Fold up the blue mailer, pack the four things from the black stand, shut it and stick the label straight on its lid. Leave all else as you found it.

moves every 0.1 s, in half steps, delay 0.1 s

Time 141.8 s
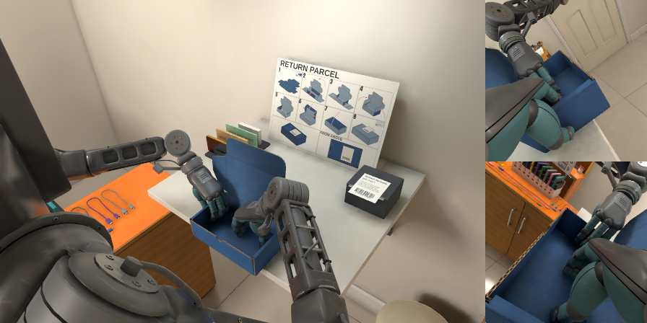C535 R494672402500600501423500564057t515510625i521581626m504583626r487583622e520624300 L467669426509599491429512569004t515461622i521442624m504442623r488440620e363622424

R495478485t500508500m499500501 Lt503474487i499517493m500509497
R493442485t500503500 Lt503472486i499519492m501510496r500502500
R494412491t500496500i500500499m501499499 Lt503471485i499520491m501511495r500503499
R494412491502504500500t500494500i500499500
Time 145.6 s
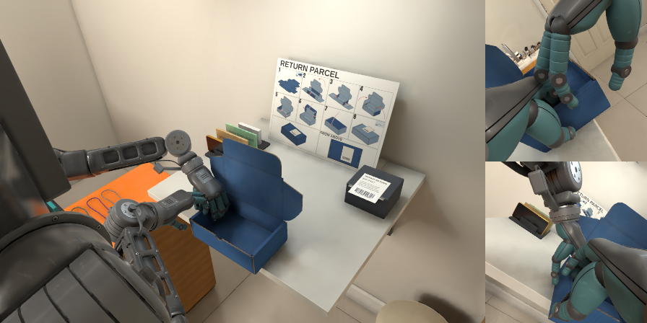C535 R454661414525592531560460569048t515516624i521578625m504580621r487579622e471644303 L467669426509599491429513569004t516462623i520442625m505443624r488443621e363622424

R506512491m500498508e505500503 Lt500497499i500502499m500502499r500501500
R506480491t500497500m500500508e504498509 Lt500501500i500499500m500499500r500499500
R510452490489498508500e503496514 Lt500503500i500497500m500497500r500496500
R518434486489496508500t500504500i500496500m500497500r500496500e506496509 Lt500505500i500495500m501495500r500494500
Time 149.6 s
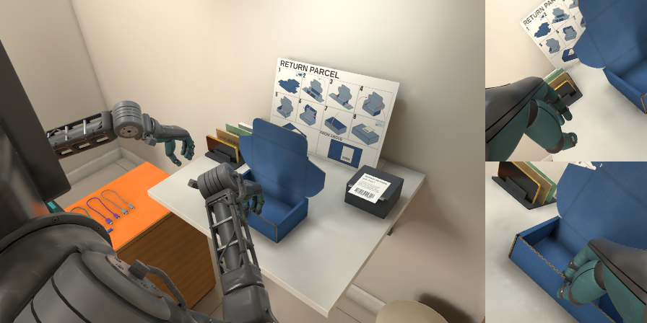C535 R492664419502600503554497584000t516540624i522553626m503550625r487547622e496636309 L446643459507599507430511429021t515471624i521435625m504435625r488435621e337613421

Rt502534482m501492496
hold
L502502500
hold
L502500502
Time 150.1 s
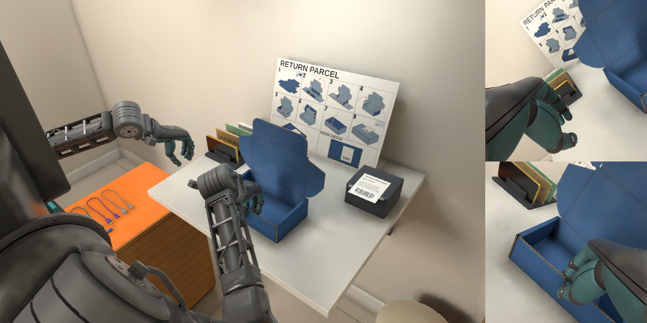C535 R492665419502600503554496584000t516540624i522553626m503550625r487547622e496636309 L446643459507599507430510429021t515471624i521435625m504435625r488435621e337613421

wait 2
Rt502534482r502495497
Rt500518493i498489495m501496498r501497499
Rt500499500i500499500m500499500r499500500
Rt500498500i500502500m500502500r499502500
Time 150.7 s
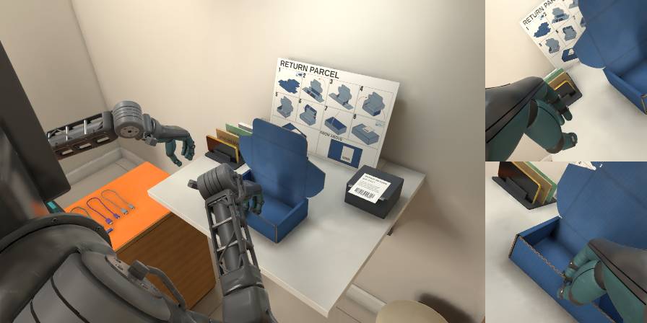C535 R492665419502600503554496584000t516540624i521553626m503551625r487548622e496636309 L447643459507599507430510429021t515471624i521435625m504435625r488435621e337613422

Rt500496500i501504500m499504500r499505500
Rt500491500i500511500m500509499r499515500
Rt499486499i500514499m500515500r499517500
Rt499491500i500510500m501512501r501513500
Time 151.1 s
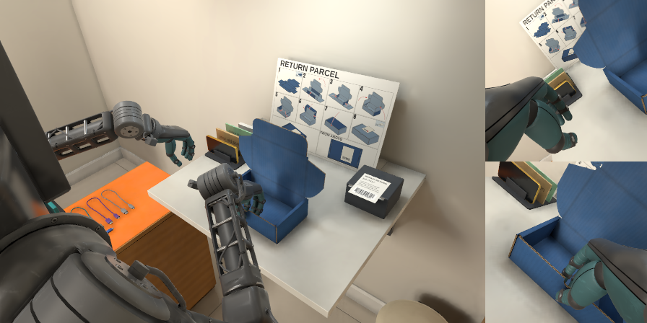C535 R492665419502600503554496584011t516533625i522561626m503557624r486557622e496636309 L447643459507599507430510429021t515471624i521435625m504435625r488435621e337613422

Rt500497500i500504500r502507500
Rt500501500
Ri499499500m501501500
hold
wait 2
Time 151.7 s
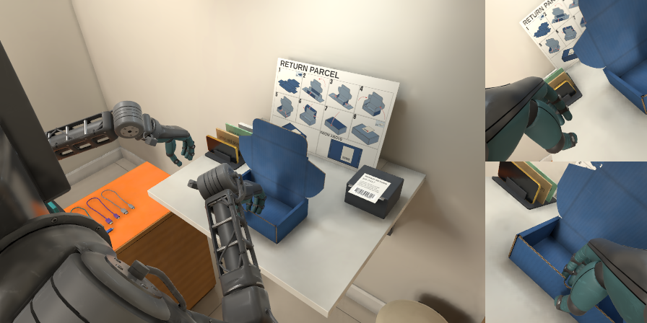C535 R492665419502600503554496584025t515527624i521567626m504567625r487567622e496636309 L447643459507599507430511429021t515471624i521435625m504435625r488435621e337613422

hold
R500484500t500499500i500501500m500501500r500501500
R500454500e514490511
R504430497500498500500t500498500i500502500m500502500r500502500e531480514
R510424490500494500500e553470510
R529440470500480500500t500497500i500502500m500502500r500503500e571470478
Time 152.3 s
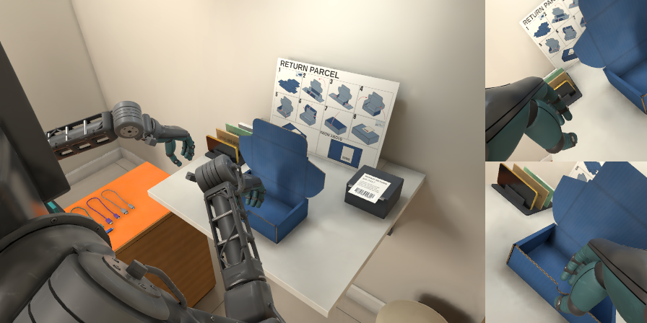C535 R492657418502600503553496585027t515526624i521568626m504568625r487568622e499635311 L447643459507599507430511429021t515471624i521435625m504435625r488435621e337613421

R554464441500462500500t500498500i500502500e582474429
R573484414500448500500t500497500i500503500m500502500r500503500e584472390 L502502498
R579494403500440500500m500502500e583462372
R581498403500438502500t500497500i500503500m500503500r500502500
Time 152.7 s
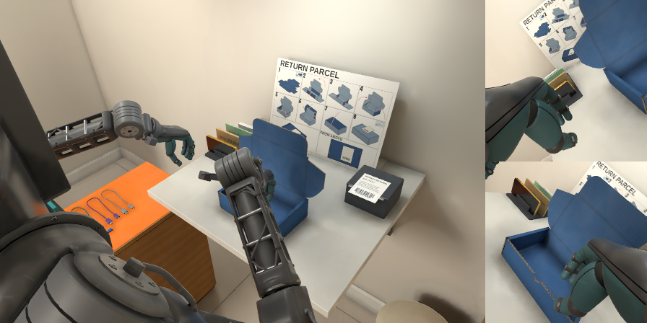C535 R501648408502600504532496595032t515523624i521570626m504570626r487571622e514629299 L447643459508599507430511429021t515471624i521435625m504435625r488435621e337613421

R583498404500438502500
R583498404502438502500t500497500i500502500m500503500r500502500
R583498402502438500500t500498500
R576498412502444500500t500498500i500502500r500502500
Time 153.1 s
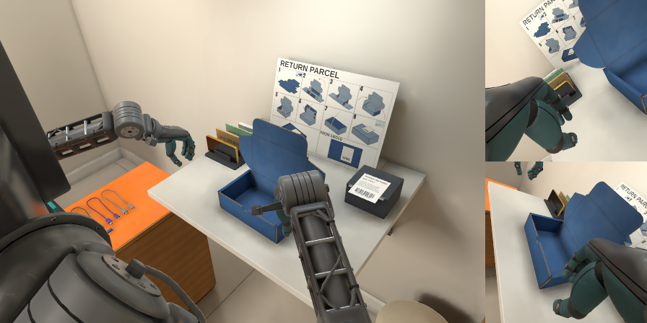C535 R517647388500600504489496599038t515520624i521573626m504573626r487574622e528617274 L447643459508599507430511429021t515471624i521435625m504435625r488435621e337613421

R563498428500452502500
R542498453500468502500
R520500478
R505502493500496500500
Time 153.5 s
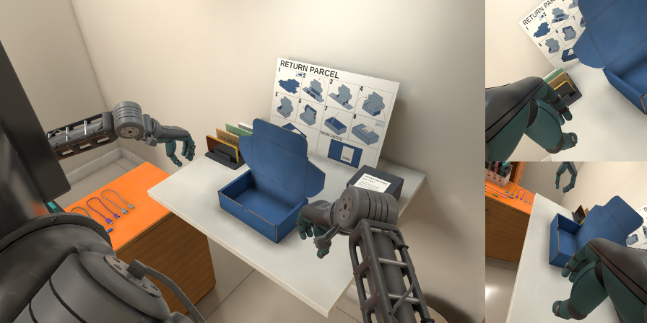C535 R530647373498600505457494590041t515519624i521575626m504575626r487575622e533606262 L447643459508599507430511429021t515471624i521435625m504435625r488435621e337613421

hold
hold
hold
hold
B501500500
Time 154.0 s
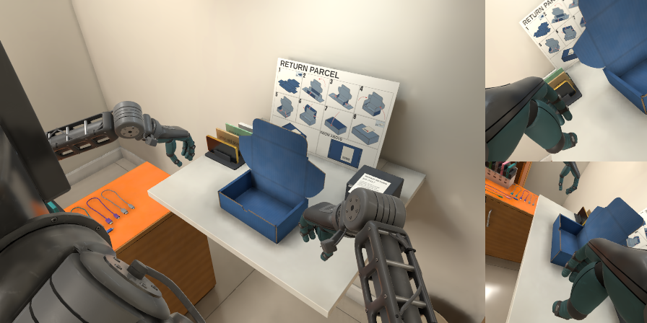C535 R530647373498600505456494590041t515519624i521575626m504575626r487575622e533606262 L447643459507599507430511429021t515471624i521435625m504435625r488435621e337613421

B510500500
B524500500
B538500500
B543500500
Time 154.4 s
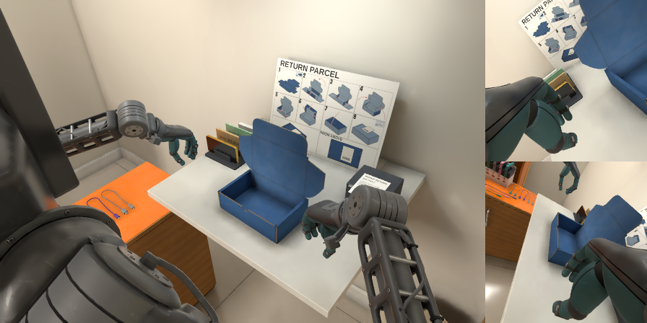C535 R534647376497600505456494590041t515519624i521575626m504575626r487575622e535606265 L450644463507599507430510429021t515471624i521435625m504435625r488435621e340613424

B537500500
B521500500
hold
hold
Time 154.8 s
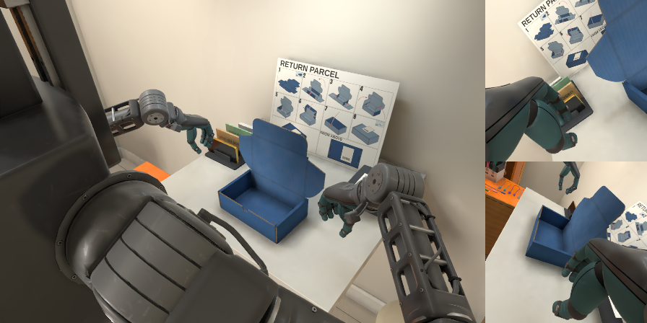C535 R543646387498600505456494590041t515519624i521575626m504575626r487575622e545606276 L460643474508599508430511429021t515471624i521435625m504435625r488435621e350613435

hold
hold
R503498504
hold
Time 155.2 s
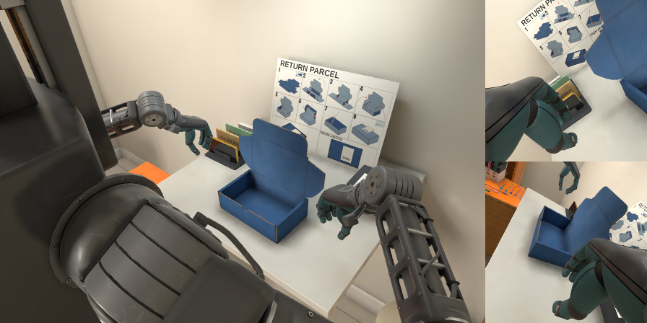C535 R542647386498600505456494590041t515519624i521575626m504575626r487575622e545606275 L459643473508599507430511429021t515471624i521435625m504435625r488435621e349613435

hold
hold
L511504524498500502500
L520508549496500503500
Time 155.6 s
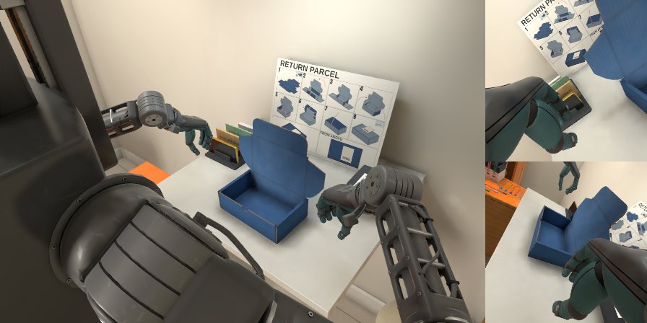C535 R542647386498600505456494590041t515519624i521575626m504575626r487575622e545606275 L459643473507599507430510429021t515471624i521435625m504435625r488435621e349613435

L531510575495498505500
L535512587493498505500
L539514592493498505500
L538514590495500505500
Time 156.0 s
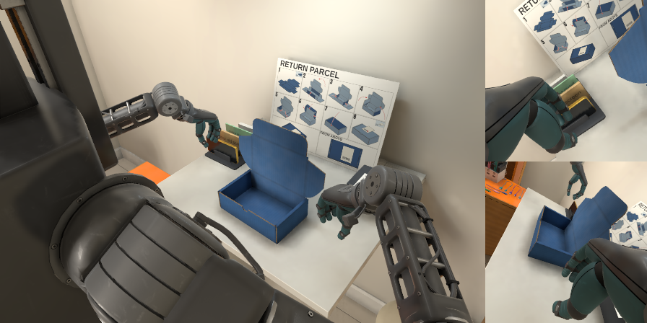C535 R542647386498600505456494590041t515519624i521575626m504575626r487575622e545606275 L465646488504600503431505428021t515471624i521435625m504435625r488435621e360615439

L531512575497500505500
L523508555497500505500
L512506528
hold
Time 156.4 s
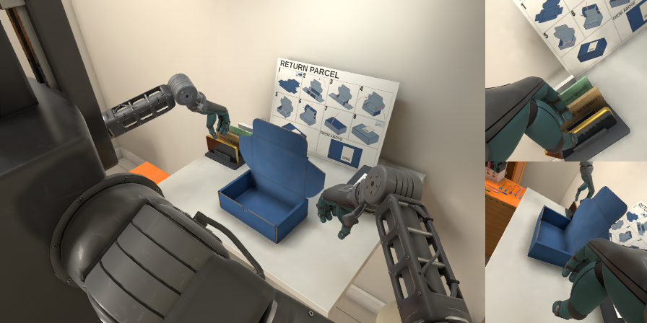C535 R542647386498600505456494590041t515519624i521575626m504575626r487575622e545606275 L471648502500600499431500428021t515471624i521435625m504435625r488435621e373615444

L500500500
hold
hold
hold
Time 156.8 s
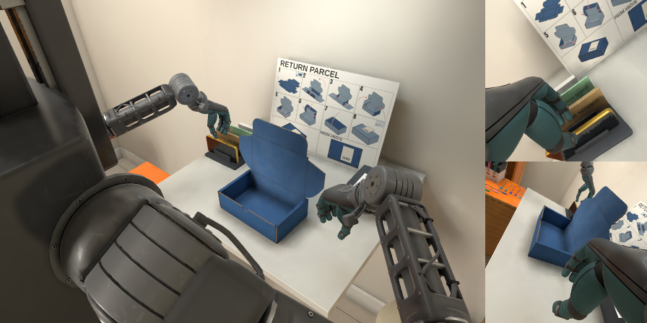C535 R542647386498600505456494590041t515519624i521575626m504575626r487575622e545606275 L471648503500600500431500428021t515471624i521435625m504435625r488435621e374614444

L500524498500502500500
L502544498500504500500
L503554495500504500500
L502544498t500496500i500504500m500504500r500505500
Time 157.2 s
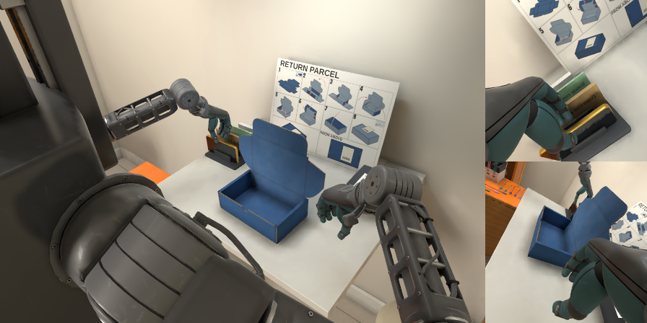C535 R542647386498600505456494590041t515519624i521575626m504575626r487575622e545606275 L471653502500600500430500429021t515471624i521435625m504435625r488435621e374615443

L500528500
Li500504500m500505500r500505500
Lt500497500i500505500m500505500r500505500
Lt500497500m500505500r500505500
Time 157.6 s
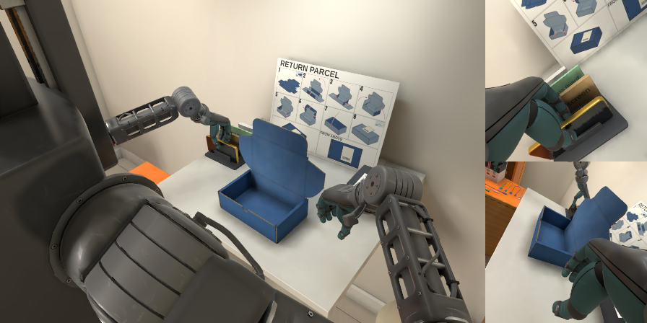C535 R542647386498600505456494590041t515519624i521575626m504575626r487575622e545606275 L471658502500600500429500429013t515467624i521440625m504440625r488440621e374617442

Lt500497500i500505500m500505500r500505500
Lt500497500i500505500m500505500r500505500
Lt500501500m500505500r500505500
Lt500497499i500502499m500501499r500504500
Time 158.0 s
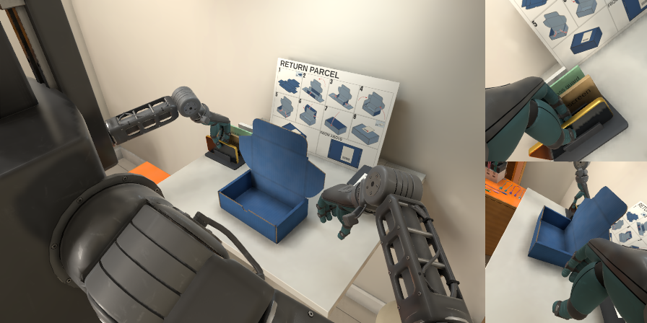C535 R542647386498600505456494590041t515519624i521575626m504575626r487575622e545606275 L471658502500600500429500429006t515466624i521444626m504445626r487446622e374617442

Lt501487496i500505497m500501498
Lt502478492i500508496m500502498r500503499
Lt502478492i499510496m500504498r501504498
Li499511496m500505498r501505498
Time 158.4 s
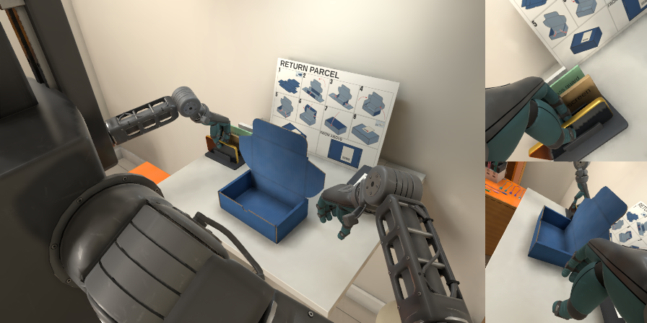C535 R542647386498600505456494590041t515519624i521575626m504575626r487575622e545606275 L471658502500600500429500429004t516464624i521445625m504446625r487448622e374617442

hold
L500496500
L500472500
L500446500
L498428498
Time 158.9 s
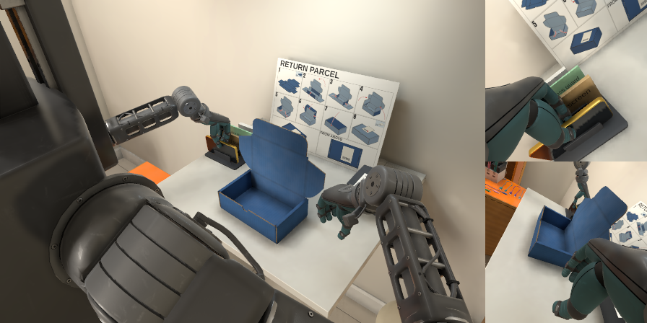C535 R542647386498600505456494590041t515519624i521575626m504575626r487575622e545606275 L471657502500600500429500429004t516464624i521445625m504446625r487448622e374617442

L490430490502500498500
L470448461508500490500
L452466432515502485500
L443482407519504482500
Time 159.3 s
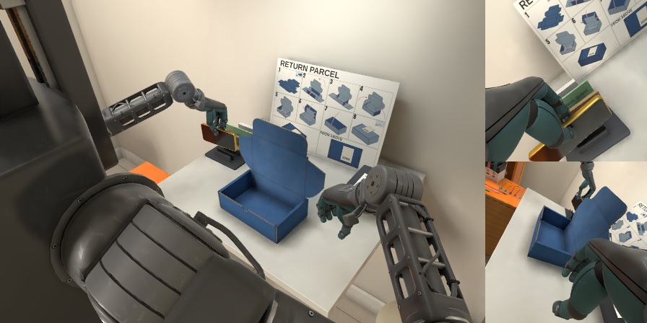C535 R543647386498600505456494590041t515519624i521575626m504575626r487575622e545606275 L469643499503600503429504429003t516464624i521445625m504447625r487449622e369614443

L449484398518504480500
L478488398517502480500
L509492402515502483500
L547496407512502487500e514542469
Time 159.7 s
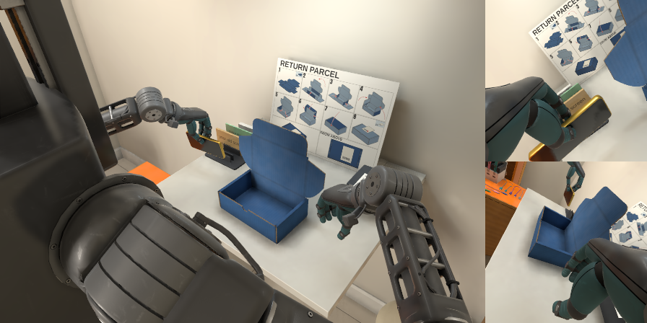C535 R542647386497600505456494590041t515519624i521575626m504575626r487575622e545606275 L460640480516597516430523433003t516464624i521445625m504447625r488450622e348613434

L572500410508502490500t500480492i499512495
L587500414508500490500
L593502412508500490500
L593502412507500493500
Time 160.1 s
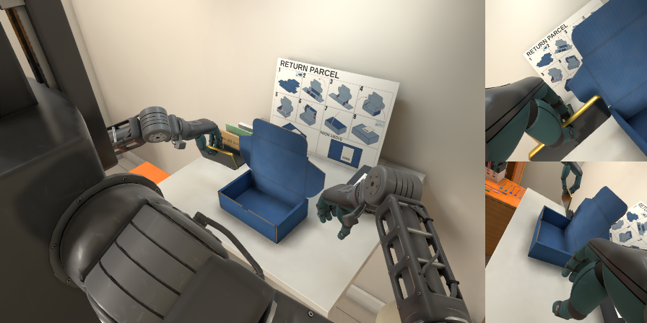C535 R542647386498600505456494590041t515519624i521575626m504575626r487575622e545606275 L473640462525594523431534435003t516464624i521445625m504447625r488450622e355624427

L590502417507500493500
L578500430507500493500e575536467
L558502444505502495500e556524475
L531500469504502497500e530512486
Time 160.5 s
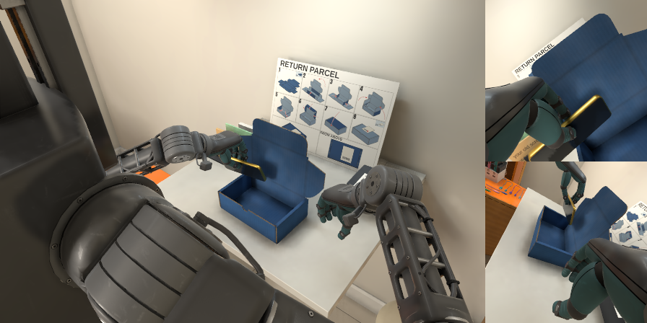C535 R542647386498600505456494590041t515519624i521575626m504575626r487575622e545606275 L491640445530592528434540437003t516464624i521444625m504447625r488450622e373635419

L510500490t499481493m501503499e511504494
L500498500
hold
L503500495
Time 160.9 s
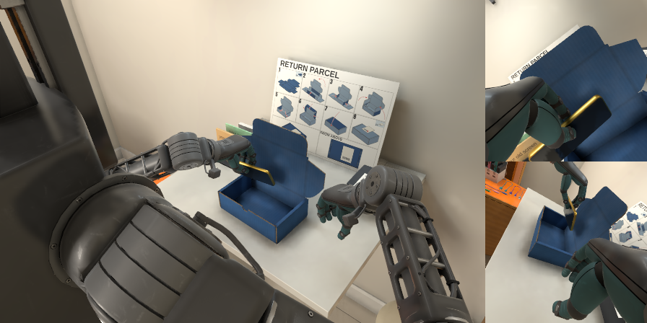C535 R542647386498600505456494590041t515519624i521575626m504575626r487575622e545606275 L495640442531591529434542438003t516464624i521444625m504446625r487450622e377637417

L522502479
L542508463502500498500
L549526458507500493500
L540544468513500485500e510514469
